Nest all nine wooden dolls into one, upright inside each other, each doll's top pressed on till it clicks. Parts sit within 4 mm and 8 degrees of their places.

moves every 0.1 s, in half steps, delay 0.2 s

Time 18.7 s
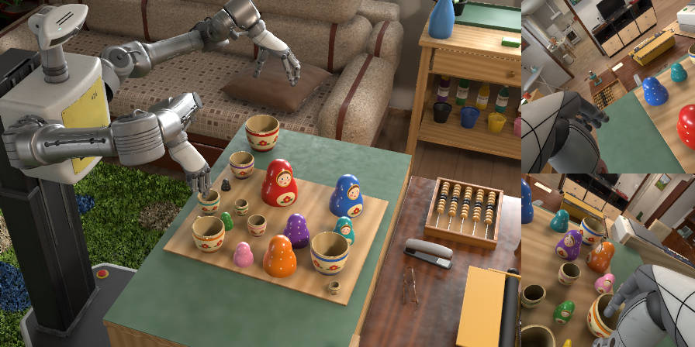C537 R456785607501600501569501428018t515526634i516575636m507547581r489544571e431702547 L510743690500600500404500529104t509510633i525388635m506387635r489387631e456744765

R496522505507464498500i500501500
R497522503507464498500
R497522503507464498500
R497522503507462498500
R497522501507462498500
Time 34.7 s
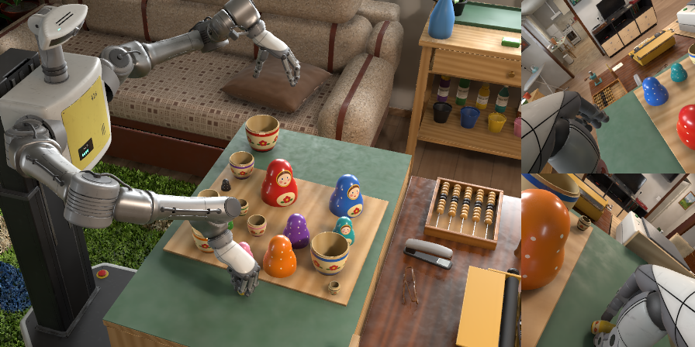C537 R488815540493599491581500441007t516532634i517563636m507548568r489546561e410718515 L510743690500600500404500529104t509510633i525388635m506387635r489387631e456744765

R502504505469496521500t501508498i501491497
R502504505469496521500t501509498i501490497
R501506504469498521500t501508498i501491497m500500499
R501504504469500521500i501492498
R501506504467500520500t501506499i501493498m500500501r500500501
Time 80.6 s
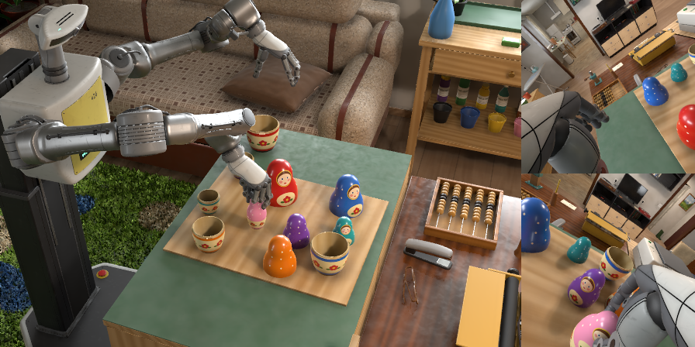C537 R497791600500600500580500440019t515526634i517574635m507549568r489547560e433701552 L510743690500600500404500529104t509510633i525388635m506387635r489387631e456744765

Rt503527492
Rt503527492
R496498499t503527492
R490484505t503527492
R479472512t503527492
R456466527t503527492
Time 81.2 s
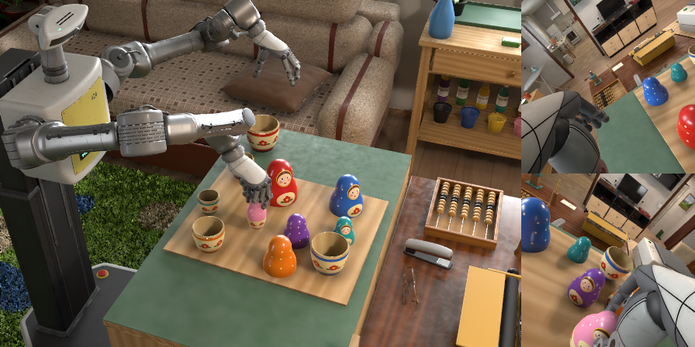C537 R497791600500600500580500440019t515526634i517574635m507549568r489547560e432701552 L510743690500600500404500529104t509510633i525388635m506387635r489387631e456744765

R438470542t503527492
R427474550t503527492e492462527
R419482554t503527492
R416486555t503527492
R416490555t503527492
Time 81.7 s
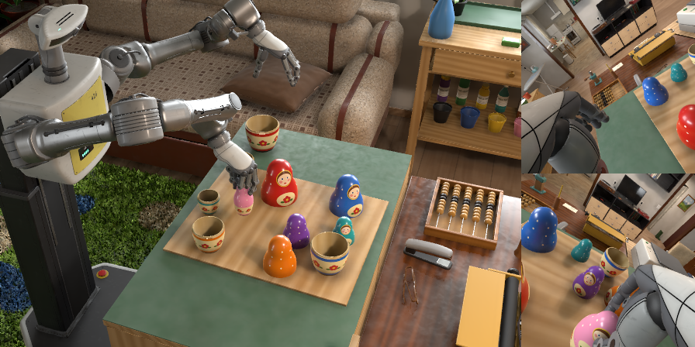C537 R486783608501600500580499440019t515526634i517574635m507549568r489547560e430693555 L510743690500600500404500529104t509510633i525388635m506387635r489387631e456744765

R422494553t503527492
R427496548t504527492
R442500537t504527492
R461502524t504527492
R479504512t504527492
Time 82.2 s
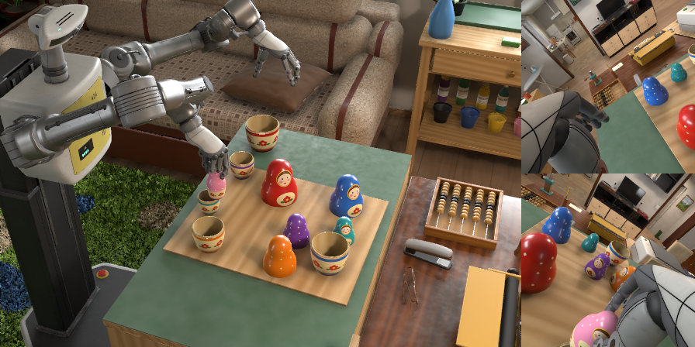C537 R466780622501600500580499440019t515526634i517574635m507549568r489547560e431687565 L510743690500600500404500529104t509510633i525388635m506387635r489387631e456744765

hold
hold
hold
hold
hold
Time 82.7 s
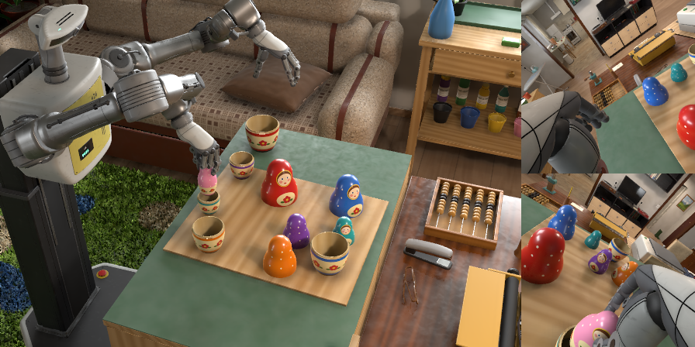C537 R461780625500600500580500440019t515526634i517574635m507549568r489547560e431687568 L510743690500600500404500529104t509510633i525388635m506387635r489387631e456744765

R496504499
R496518499
R496536499
R496552499e516522514
R498556499
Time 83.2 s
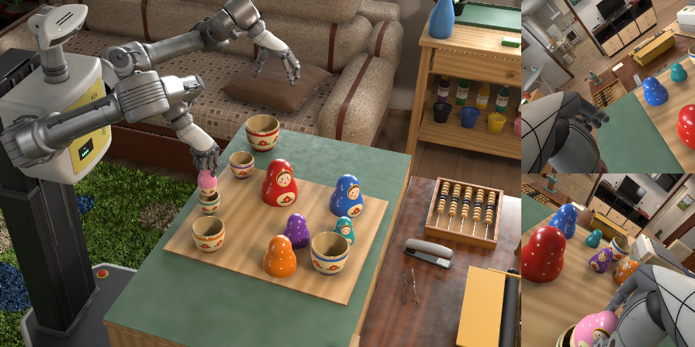C537 R461783626500600500580500440019t515526634i517574635m507549568r489547560e432688568 L510743690500600500404500529104t509510633i525388635m506387635r489387631e456744765

R498546499499500497500
R496534499
R496528499
R496524499t503520495i502480495
R498518499t501507499i501493499
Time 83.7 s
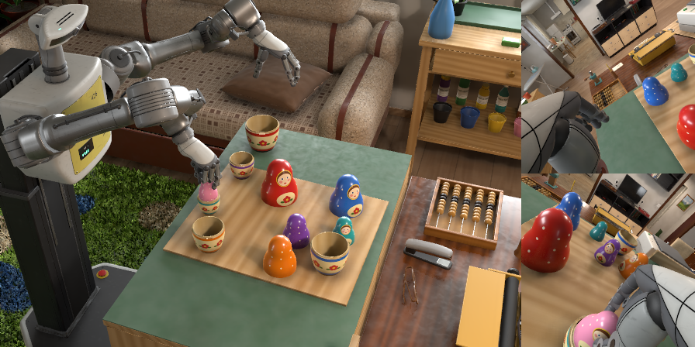C537 R461794626501600499580499440019t515526634i517574635m507549568r489547560e436694572 L510743690500600500404500529104t509510633i525388635m506387635r489387631e456744765

Rt500499500i501500500
R498504499i501500500
Ri500501500
R496504499t500499500
Rt500498500i500502500
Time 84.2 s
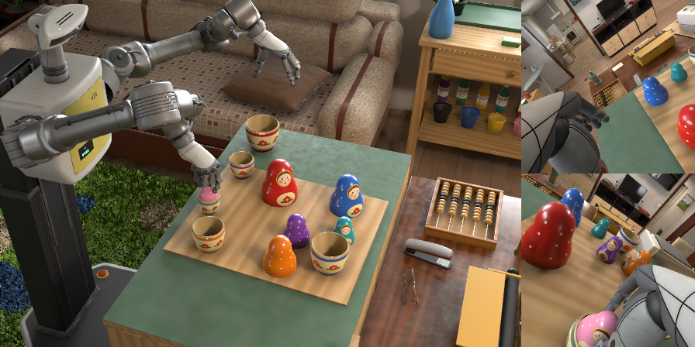C537 R461797626501600499580499440022t514524634i517576636m507549568r489547560e438697573 L510743690500600500404500529104t509510633i525388635m506387635r489387631e456744765

Rt499493500i500507500m500499504r500499503
Rt499493500i499509500m500499506r500497507
Rt499495500i499505500m500500506r500497507
Rm499500507r500498506
R499496497m499500506r500499504
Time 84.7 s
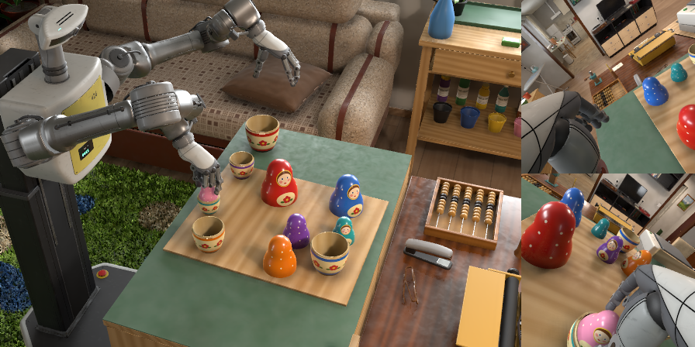C537 R461797626501600499580499440032t513518634i516585636m507547572r489545565e438697573 L510743690500600500404500529104t509510633i525388635m506387635r489387631e456744765

R499482497m500499505r500500503
R496466499
R496458501m500500501
R496462499
R499476497
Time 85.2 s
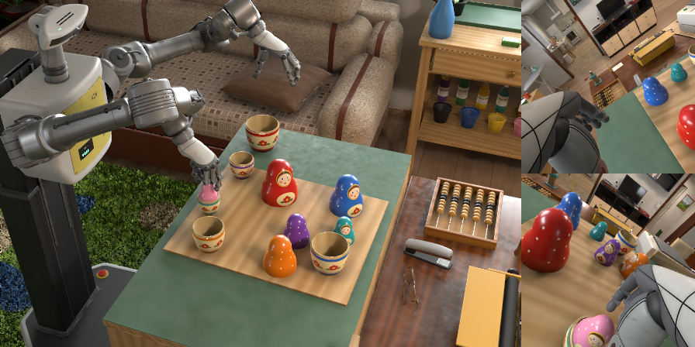C537 R461792626501600499580499440033t513516634i516585636m507547580r489544571e436694572 L510743690500600500404500529104t509510633i525388635m506387635r489387631e456744765

hold
hold
R496502499
B500501500
B500507500
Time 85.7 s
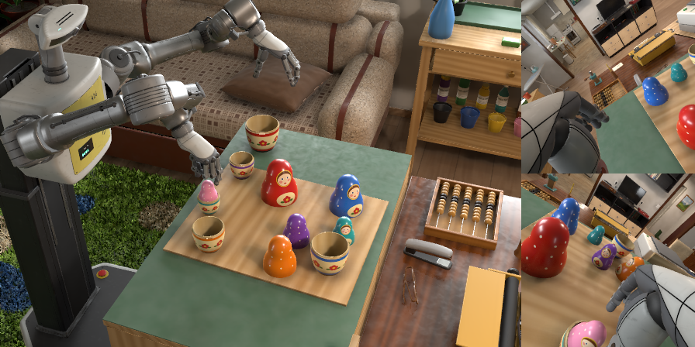C537 R461788626501600499580499440033t513516634i516585636m507547580r489544571e434691571 L510743690500600500404500529104t509510633i525388635m506387635r489387631e456744765

B501519500
B502532500
B503544501
B503552501
B504557501
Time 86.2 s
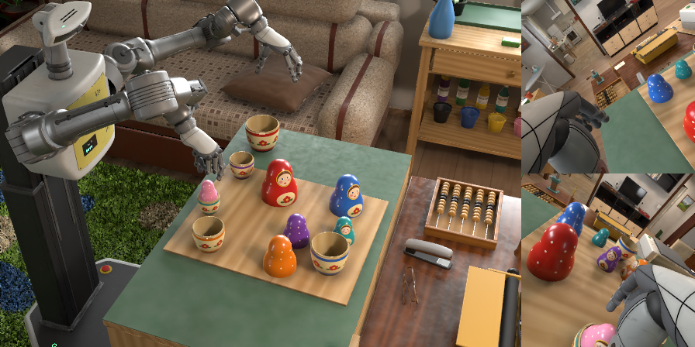C537 R463788633501600500580499440033t513516634i516585636m507547580r489544571e437691577 L513743698500600501404500529104t509510633i525388635m506387635r489387631e459744771

B504558501
B503556501
B503551501
B503543501
B502533501
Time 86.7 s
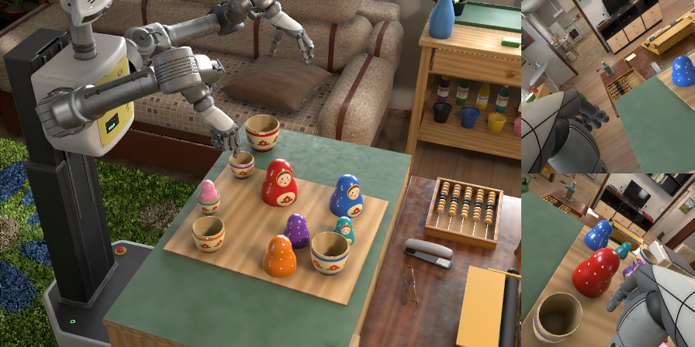C537 R474788662501600499580499440033t513516634i516585636m507547580r489544571e447691604 L524743727500600500404500529104t509510633i525388635m506387635r489387631e468744798

R498502495 B501520500
hold
hold
hold
hold
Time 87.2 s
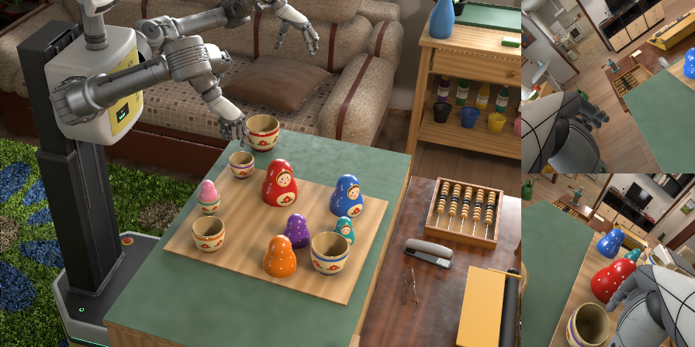C537 R478788673501600499580499441033t513516634i516585636m507547580r489544571e452691618 L528743738500600500404500529104t509510633i525388635m506387635r489387631e474744812

hold
hold
hold
hold
hold
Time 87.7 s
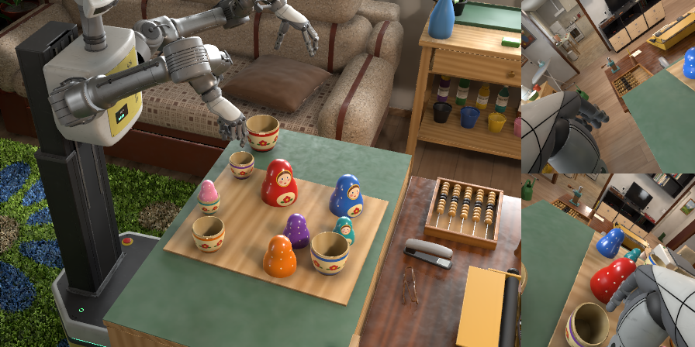C537 R478788673501600499580499441033t513516634i516585636m507547580r489544571e452691618 L528743738500600500404500529104t509510633i525388635m506387635r489387631e473744812

Rt500499500i500502500m500500502
Rt499492501i502510501m499501516r500498509
Rt497483501i505520501m498520541r499502531
Rt497479500i506520500m499545549r498534555
Rt497482498i506515498m500554534r499564548 L496500499
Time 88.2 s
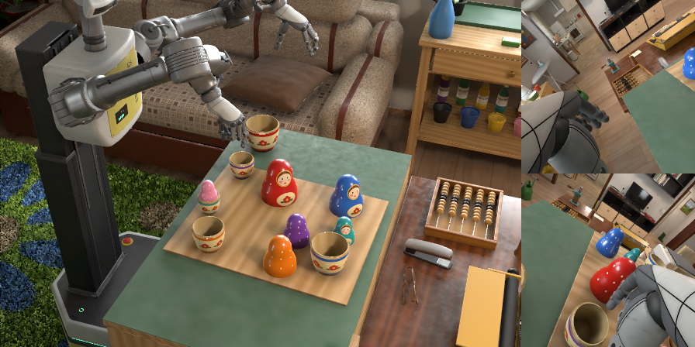C537 R478788673501600499580499440042t512512635i517592637m506547592r489542577e452691618 L528743738500600500404500529104t509510633i525388635m506387635r489387631e473744812

Ri504508498m502540512r501559525
Rm501522501r501537503
Rm501512500r501514498
Rt500501500i500499500m500505500r500505499
R499488496t500501500i500499500m500502500r500502500
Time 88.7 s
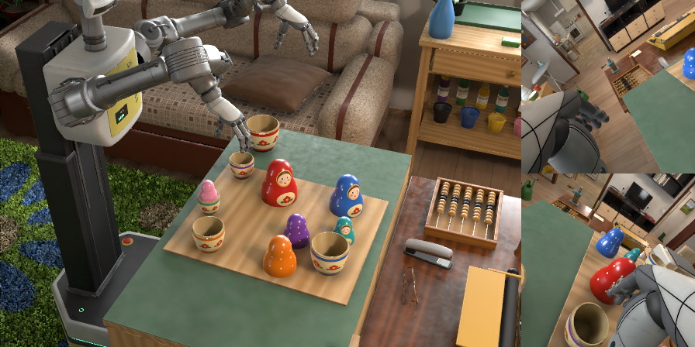C537 R478788673501600499580499441103t509490633i524612635m506608635r489609632e452691618 L528743738500600500404500529104t509510633i525388635m506387635r489387631e473744812

R505468493500502500500t500502501i500501500m500499500r500499500
R521454476i501503499
R542452455500504500500t500502500i501504498r500500499
R559464436500504500500t500503500i500500499m500497500r500498500
R569478425500506500500t500503501i500502499m500498500r500495500
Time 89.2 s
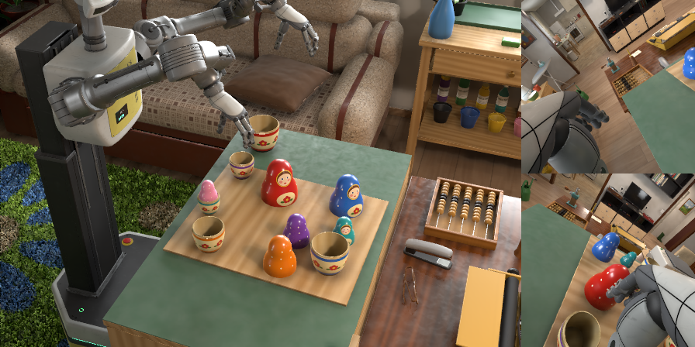C537 R482781670501600499580499440101t509492634i525608636m506611635r489611631e450688615 L527743738500600500404500529104t509510633i525388635m506387635r489387631e473744812

R575492423t500499500i500506498m500499500r500499500
R576500423501504498500t501503500i500504498m500497500r500497500
R574508425501504498500i500502498m500495500r500496500
R572510424501506498500t501503500i500500499m500495500r500495500
R572514424501506498500t501503499i501499498m500495500r500496500e497522471
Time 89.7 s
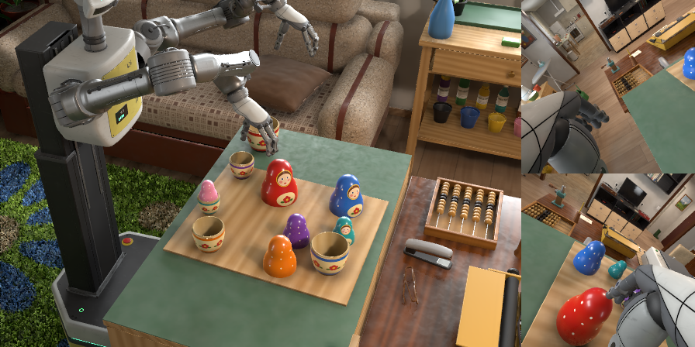C537 R501777651500600499577499436094t510496634i524606637m506607635r489607631e445689599 L528743738500600500404500529104t509510633i525388635m506387635r489387631e473744812

R575514423t500501500i501500499m500499500r500499500
R575514423501504498500t500509501i500502499m500497500r500499500
R575514423501506498500t500502500i500504499r500497500
R574516425t501503500i500499499m500495500r500495500
R574516425499504497500t500501499i500494499m500495500r500495500
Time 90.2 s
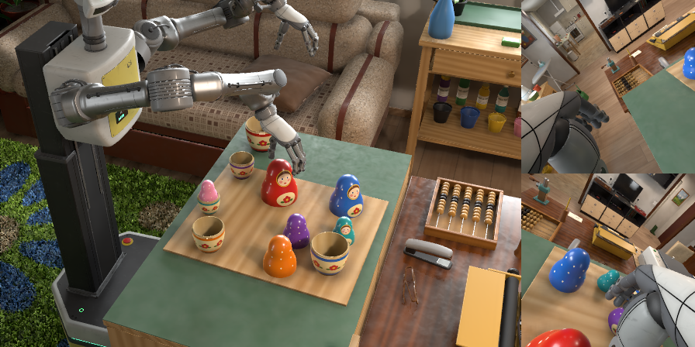C537 R520780631500600500574500433084t511503635i525605636m506601635r489602631e444696591 L528743738500600500404500529104t509510633i525388635m506387635r489387631e473744812

R574516425499504497500t501503500i500491500m500495500r500495500
R573516426501506498500t501504500i500495500
R573518426501506498500t501505500i500495500m500497500r500496500
R573520426i500495500m500497500r500497500
R573522428499504497500t501504500i500495500m500496500r500496500
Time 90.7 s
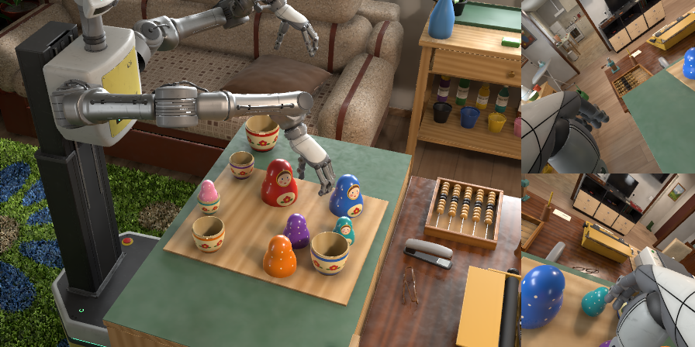C537 R540784612499600500571501430073t511507634i525597635m506595635r489595631e448707589 L528743738500600500404500529104t509510633i525388635m506387635r489387631e473744812

R569526431499504497500t500502500i500499500m500499500r500497500
R553528447499504497500t500510500i500495500m500497500
R536530464t500501500i500498500
R519522483499502496500t500505500i500497500
R504512495t500497500
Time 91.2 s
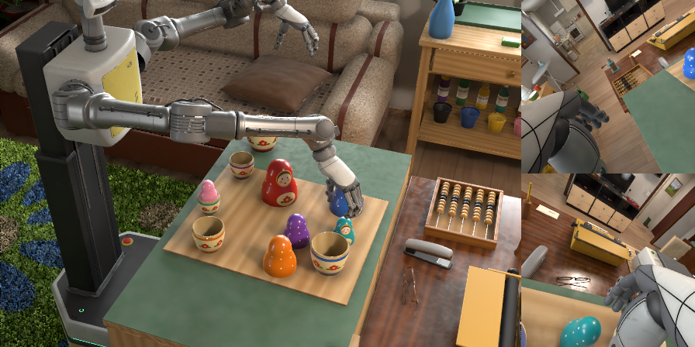C537 R557790595499600500569501427059t513515634i525590635m506590635r489590631e455721595 L528743738500600500404500529104t509510633i525388635m506387635r489387631e473744812

hold
hold
R497500501
hold
R497504501
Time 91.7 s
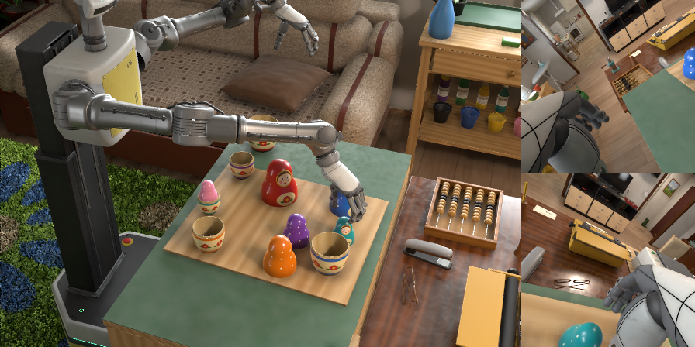C537 R559792593500600500568500427060t512513634i525589635m506589635r489590631e456725596 L527743738500600500404500529104t509510633i525388635m506387635r489387631e473744812

R497516501
R497530501
R498542499
R496548499
R496546499
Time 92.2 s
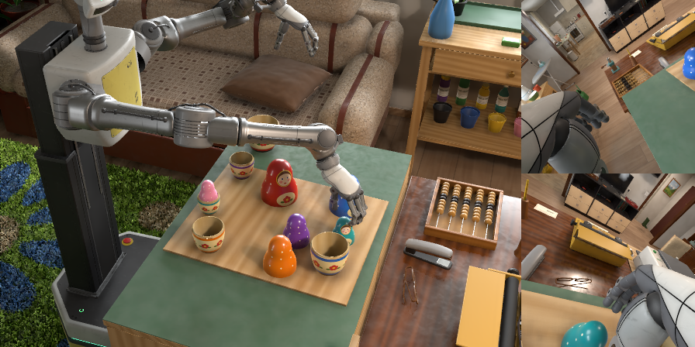C537 R559796594500600500568500427060t512513634i525589635m506589635r489590631e456727597 L527743738500600500404500529104t509510633i525388635m506387635r489387631e473744812

R496538501t500502500i500498500m500498500r500498500
R496526501t501505500i500495500m500495500r500495500
R496516499r500495500
R496508499t501504500i500495500m500495500r500495500
R496508499t501504500i500495500m500495500r500495500
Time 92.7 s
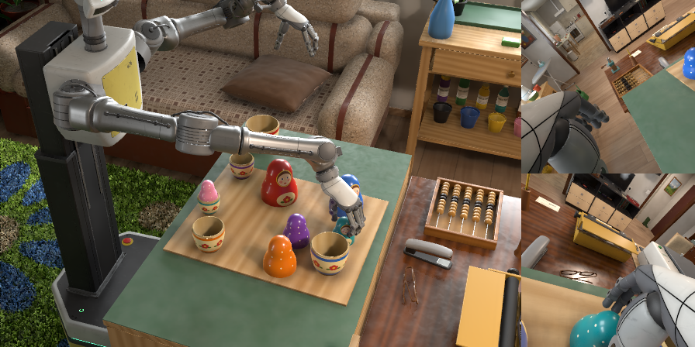C537 R559806594500600500568500427054t513516634i525586635m506586635r489587631e457733598 L528743738500600500404500529104t509510633i525388635m506387635r489387631e473744812

Ri500495500m500495500r500495500
R496504499t501504500i500495500m500495500r500495500
Rt500499500i500495500m501500500r500495500
Ri500495500r500495500
Rt500502500i500499500m500499500r500495500
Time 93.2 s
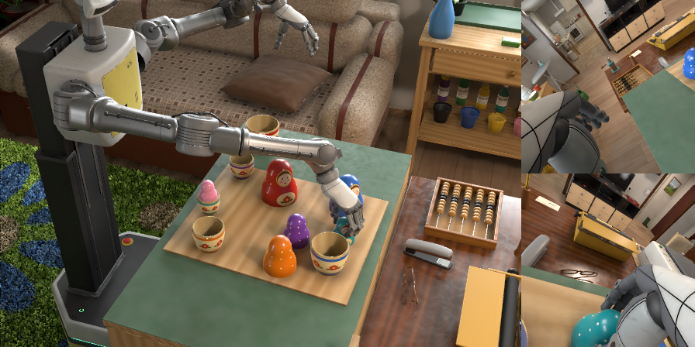C537 R560807593500600500568499427043t513520634i525578636m506580635r489579631e458734599 L528743738500600500404500529104t509510633i525388635m506387635r489387631e473744812

Rt501518497i500493498m500495499
Rt503532492i499486496m499491497
Rt504537488i498480494m500489496
R494500500t503535489m500488496
Rt503535489i498478494m500486497r500498500
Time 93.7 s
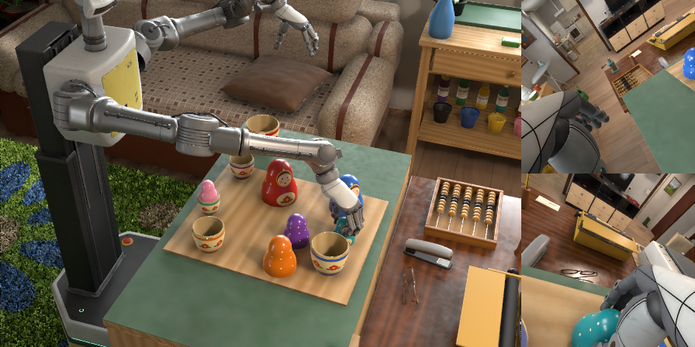C537 R560807594500600500568499427040t514522634i525576635m506580635r489573631e458734599 L528743738500600500404500529104t509510633i525388635m506387635r489387631e473744812

Rt503535489
Rt503535488m499486496
Rt503535488
Rt503535488
R494484500502504501500t503535488
R491458501502508501500t503535488
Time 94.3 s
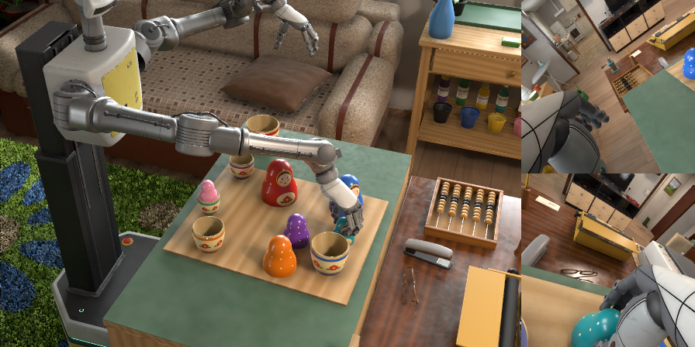C537 R559807594500600499568499427039t514523634i526576636m507580636r489572631e457734598 L528743738500600500404500529104t509510633i525388635m506387635r489387631e473744812

R482428504500516500500t503535489i497478493
R462410510500524500500t503535489
R440410519500528500500t503535488
R419422524499530502500t503535488
R405442528499530502500t503535488
